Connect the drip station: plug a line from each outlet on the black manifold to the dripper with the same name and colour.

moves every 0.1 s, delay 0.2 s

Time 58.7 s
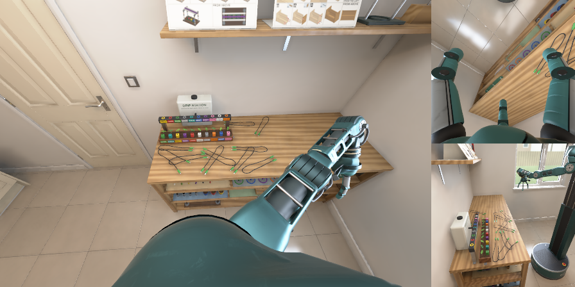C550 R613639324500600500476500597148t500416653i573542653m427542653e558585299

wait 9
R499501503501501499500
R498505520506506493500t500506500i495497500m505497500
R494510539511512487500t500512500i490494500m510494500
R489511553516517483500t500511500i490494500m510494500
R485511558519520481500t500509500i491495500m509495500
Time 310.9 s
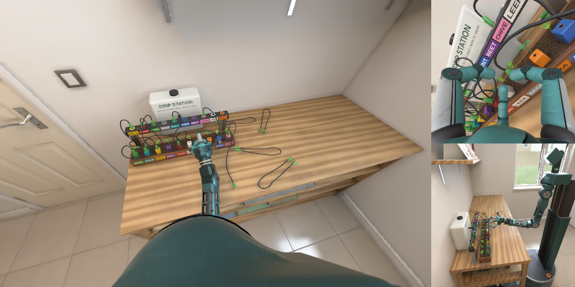C550 R476642380475521594510598480027t500476638i518510637m482510636e495647256

R504491485
hold
hold
hold
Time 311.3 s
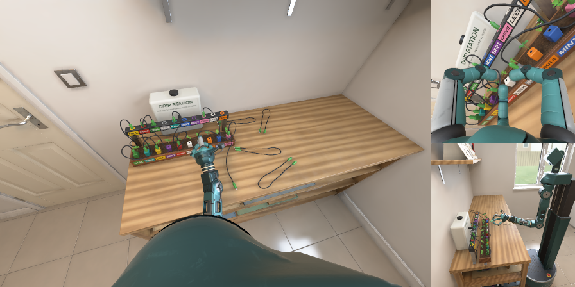C550 R479637370475521594510598481025t500480637i518510637m482510636e495647247

R506500480499500503500
R512499463497499509500
R512497469494498520500
R509494487492497529500
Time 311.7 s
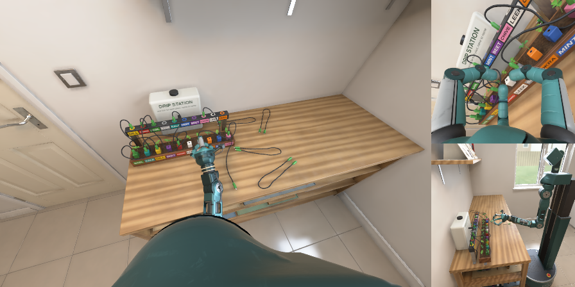C551 R480637367474522594508598480025t500480637i518510637m482510636e495647243

R507492500491497534500
R506490505492497535500
R506487505493497535500
R507485504494497536500
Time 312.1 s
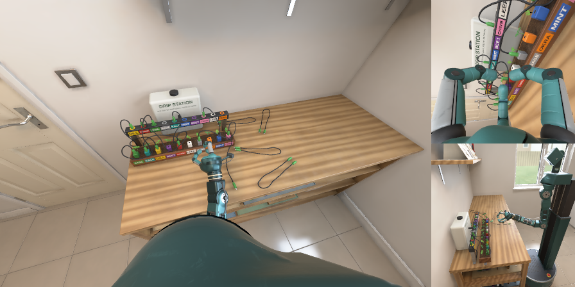C550 R484634360463519591473591469025t500480637i518510637m482510636e494647237

R509483504495497536500
R511482504496497536500
R513481505497498535500
R515480505498498535500
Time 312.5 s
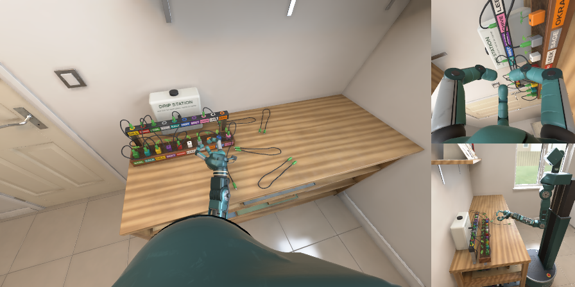C550 R486628362452504587433562460025t500480637i518510637m482510636e494647240

R518480504499498535500
R520481503499499536500
R522482503500499536500
R524482503501500536500
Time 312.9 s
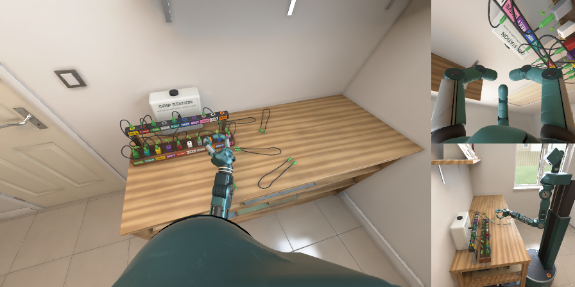C550 R492619363452481586413519455025t500480637i518510637m482510636e494647242

R526484503501500536500
R528486503501500536500
R530489502502501536500
R531491502503502536500
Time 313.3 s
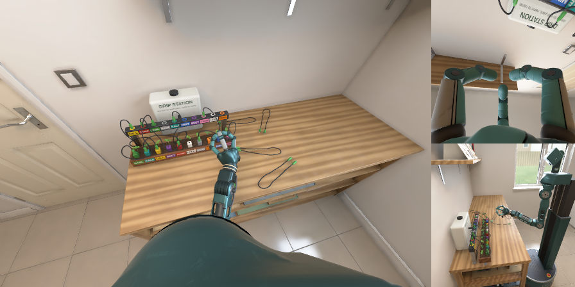C550 R503611364467459585415472454025t500480637i518510637m482510636e495647245

R532495501503502536500
R533498500502502536500
R533501500503503536500
R532503500503504535500
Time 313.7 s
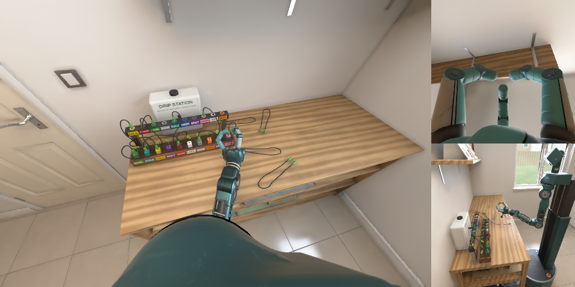C550 R517607365495445583440435454025t500480637i518510637m482510636e495647248

R532508499503505536500
R531511497503505536500
R529515496503506536500
R526517496502507535500
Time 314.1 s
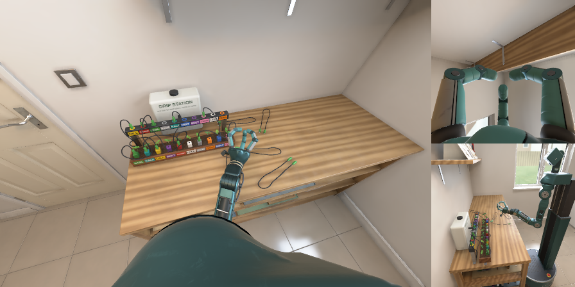C550 R532609365528448580478415452025t500480637i518510637m482510636e496647251

R524521495502507535500
R521524495502507535500
R518526494501508535500
R514527492501509535500
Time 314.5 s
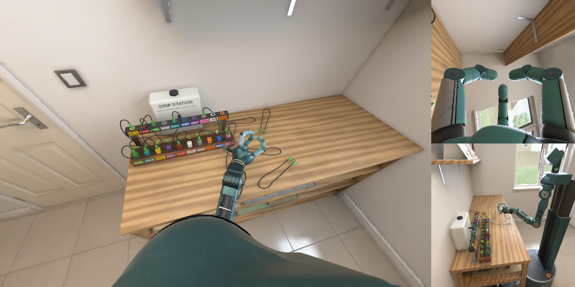C550 R544617363559468575519416449025t500480637i518510637m482510636e497647253

R510529490500510535500
R506530490499511535500
R502531489499511535500
R497531488498511534500
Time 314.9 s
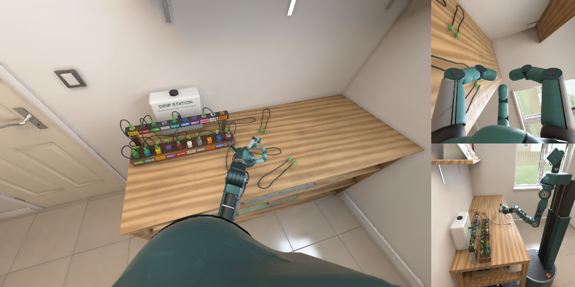C550 R551630359576502566551435443025t500480637i518510637m482510636e498647256

R493530486497512534500
R489529484496513534500
R484527482495514533500
R480525481494514533500
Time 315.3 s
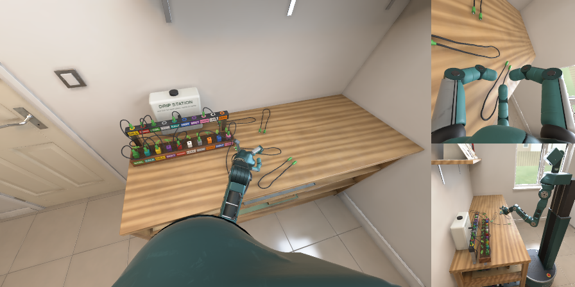C550 R550644354574543552567464435025t500480637i518510637m482510636e499646259

R477522480493515533500
R475519479492516532500
R471515477490516531500
R469511476489516530500
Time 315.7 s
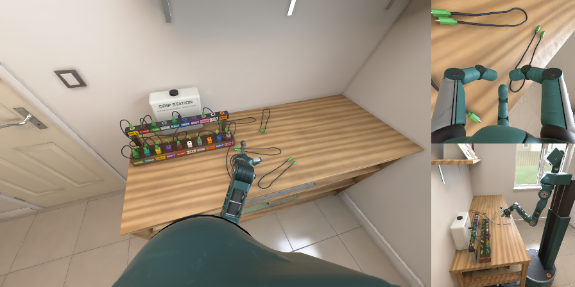C550 R541656345553578533563491423025t500480637i518510637m482510636e501646262

R471508477489515527500
R475506479489513523500
R481504484491510517500
R487504489494507511500
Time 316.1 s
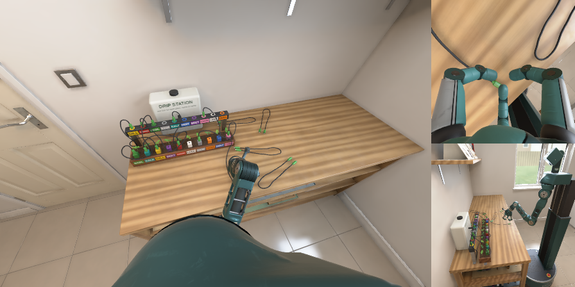C550 R528662335520597512545502411025t500480637i518510637m482510636e503645264

R492508493496504507500
R495511496498502504500
R497508499499501502500
R499503500
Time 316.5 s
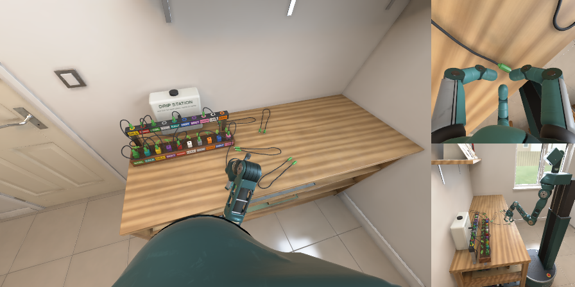C550 R521664329502600501535500406025t500480637i518510637m482510636e503645264

hold
hold
R500509505
R500518510500499500500
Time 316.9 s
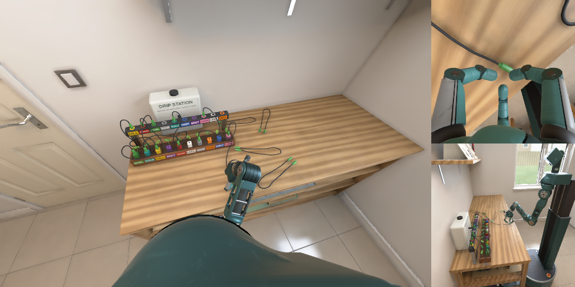C550 R520666329500600500534500406025t500480637i518510637m482510636e503645263

R500520509
R500516506
R500511503
R500508501
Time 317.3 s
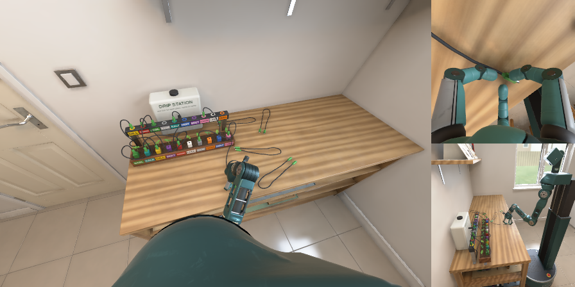C550 R520673332500600499534499406025t500480637i518510637m482510636e502645263

R500506500
hold
Rt500497502i497499500m502499500
Rt500497502i496497500m504498500
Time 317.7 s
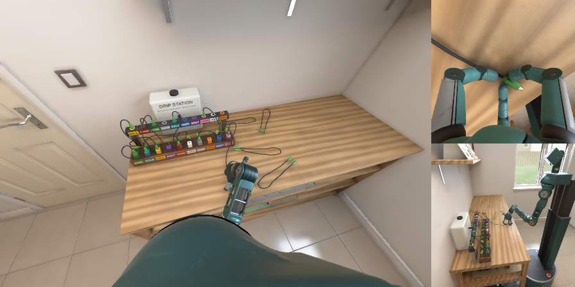C550 R520675333500600500535500406024t500481635i518510637m482510636e502646262

Ri495497500m504498500
Ri500500499m504498500
R500503499i501501499m504497500
Rm504497500
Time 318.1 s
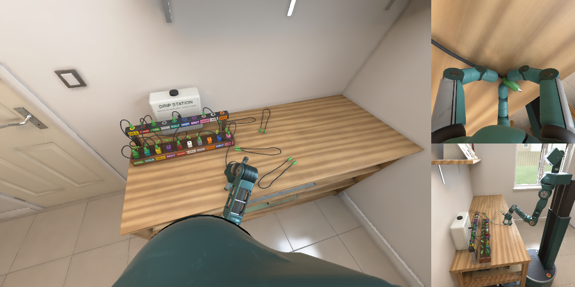C550 R520675333500600500535500406019t500481634i515509637m485508636e502646262

Ri499500500m501500500
Rt500501501i495497497m504498497
Rt500506498i489493493m509495492
Rt500510495i484491488m515491487
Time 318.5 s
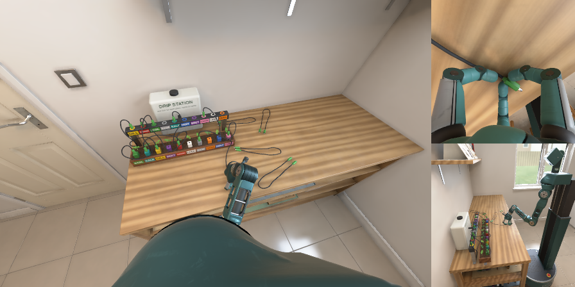C550 R520675333500600500535500406018t500481634i516509636m488507637e502646262

Rt500511495i484490488m516491487
hold
Rt500506498i483490489m516491488
Rt500503500m516491488
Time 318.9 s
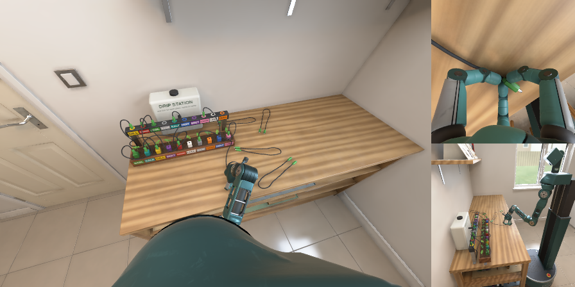C550 R520676332500600500535500406009t500489630i514508635m490506635e502646262

Rm517490488
R500497500t500504499i482490488m517490487
R500493500
R500488500t500505498i481489487m518490486
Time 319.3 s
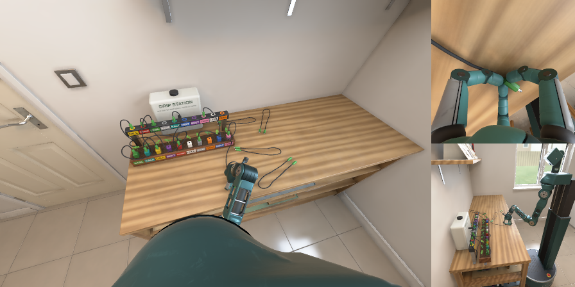C550 R520675332500600500535500406008t500491631i514508635m490506636e502646262

R500485500
R500481500t500505497m519489485
R500479500i480488485
R500486500t500506496
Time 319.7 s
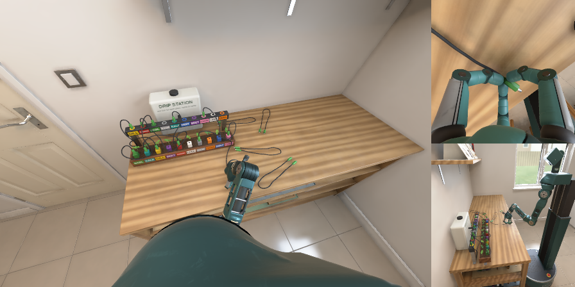C550 R520670332500600500535500406007t500491632i513508636m490506637e503645263

Rm520489484
hold
R500500500
R497498501502499499500
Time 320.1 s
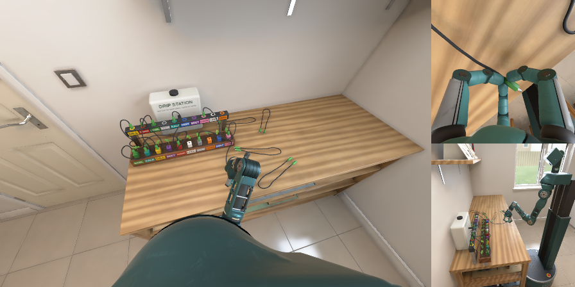C550 R520665332500600500534500406007t500492633i513508637m490506637e504645266

R484488506510497498500t500506495i479488484
R468477511520494497500
R456471514526492498500
R451470516527491500500
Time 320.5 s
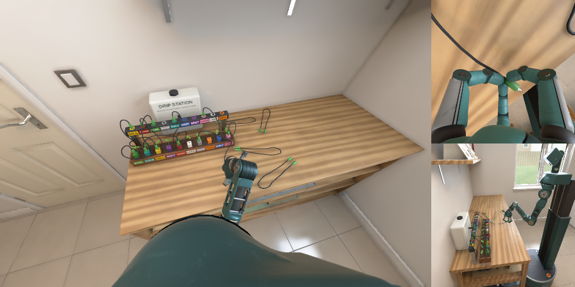C551 R516662334501600510537508408007t500492633i513508637m490506638e502645264

R451471517527491503500
R451472519527492505500
R451472519526493507500
R450471519524493509500
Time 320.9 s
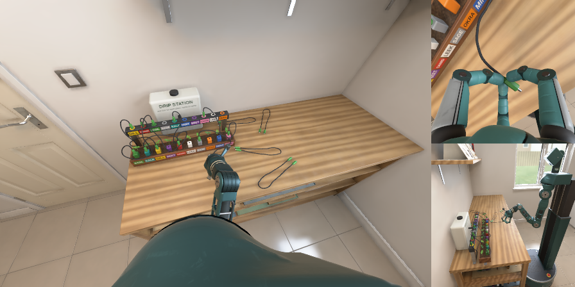C550 R495649343497588547548542423007t500492633i513508637m490506638e496647253

R451472519523494511500
R451473519523495513500
R451473519522495514500
R450473520520496515500
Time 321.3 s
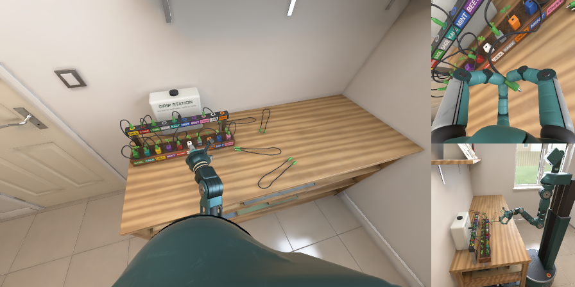C550 R474636351482566573546572447007t500492633i513508637m490506638e495647245

R451472521518498515500
R452473521517499515500
R459477519514499513500
R469483519510500511500
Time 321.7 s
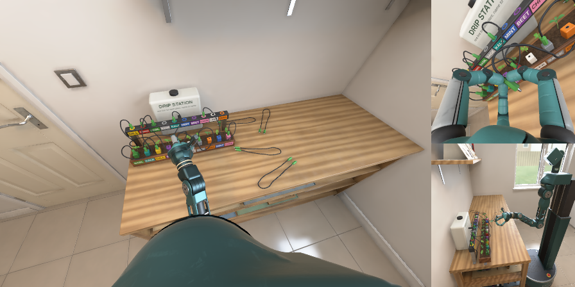C550 R452624360467537587530591472007t500492633i513508637m490506638e494647248

R473485518508501510500
R475486520506502508500
R478489523504503507500
R482492526503504507500
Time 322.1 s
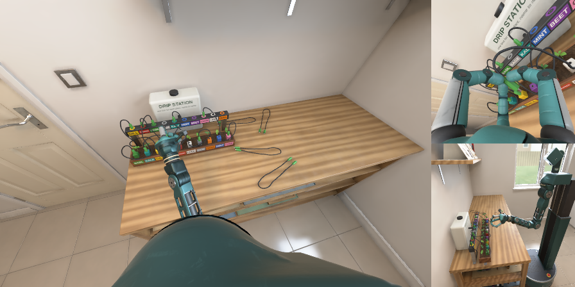C550 R439616369464519591515598486007t500492633i513508637m490506638e490647257

R483493528503505506500
R484496538502507506500
R485500550500509505500
R486505556497508502500
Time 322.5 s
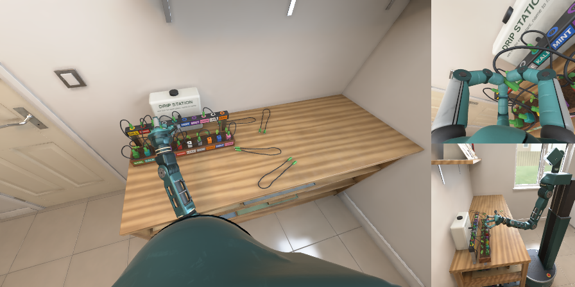C550 R431613381468511594505599490007t500492633i513508637m490506638e483644268

R487510556494506498500
R491511544493503496500
R495510529493501496500
R498507515
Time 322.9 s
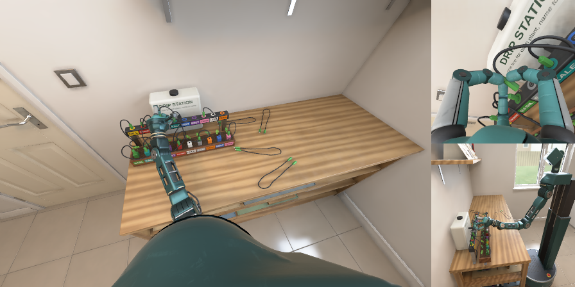C551 R426616404478516596502599484007t500492633i513508637m490506638e472634286

Rm520488483
hold
hold
R500505502500500499500
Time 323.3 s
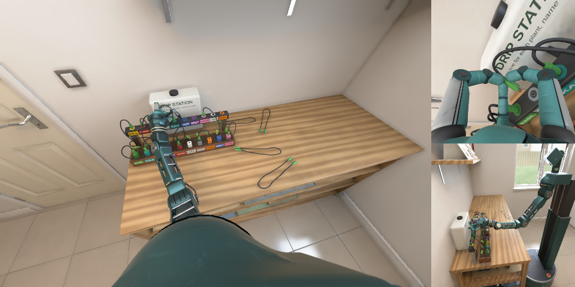C550 R425618409479521596504598480007t500492633i513508637m490506638e469629293

R500508504
R500510504500500499500
R499510503500500498500
R499510502
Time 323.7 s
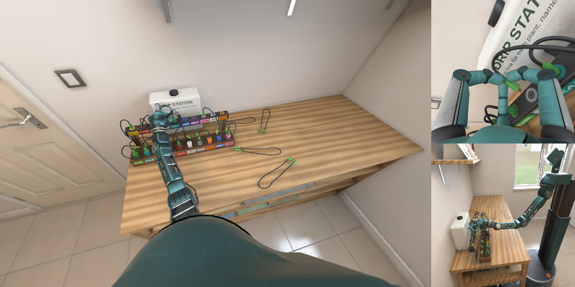C550 R425620410479521596505598480007t500492633i513508637m490506638e469628294

R499510501
R499510500
R499509500
R499509500
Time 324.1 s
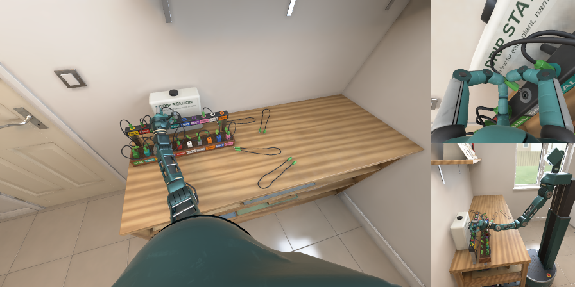C550 R424624411480521596507598480007t500492633i513508637m490506638e469628295

R499507500
R499508497t500507495
R500508494
R501509492
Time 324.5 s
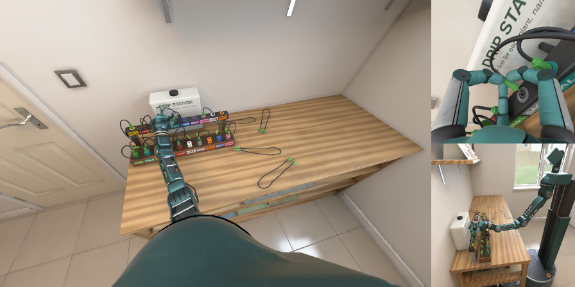C550 R425625411480520596507598480007t500491633i513508637m490506638e469628295

R501510490m521488482
R501509489
R501512489
R501516490t500508494i478487482
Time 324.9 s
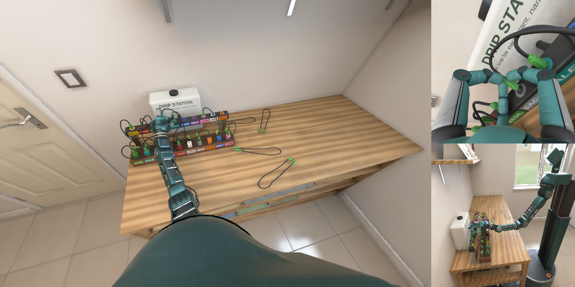C550 R425626408480520596506598481007t500491634i513508638m490506639e469630292

R501520492
R500524493
R499526494
R499526495m522487479
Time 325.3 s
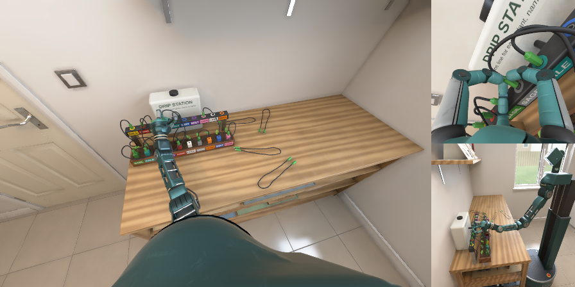C550 R426626406480518596506598483008t500491634i513508640m490506640e470631291

hold
hold
hold
R499515499
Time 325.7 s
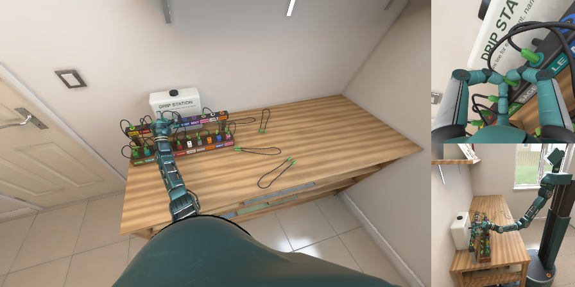C550 R426627406480517596505598483008t500490634i513508640m490506640e470632290

R499508500
R499504500
R499500500
Rt500504497i483490485m516491485
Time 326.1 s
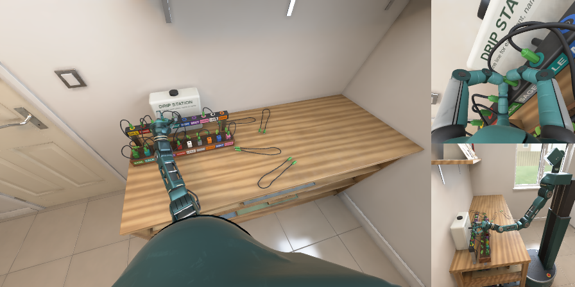C550 R426627405480520596506598481008t500491633i513508640m490506640e470632289

Rt500495501i495497492m503498492
Rt500489503i503502496m494504496
Rt500488504i504502496m492504496
Rt500487506i504502498m493504498
